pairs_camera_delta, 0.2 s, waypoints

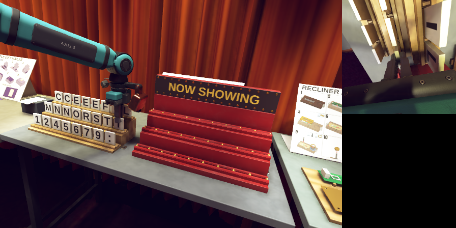R -214 22 794, -9 94 32, 33 -27 90, 7. Camera 400, 9 -94 -32

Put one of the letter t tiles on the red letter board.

position x=+2 y=-13 z=-5 rotation rx=+0.1 ry=+0.0 rz=-0.1 grip=-7
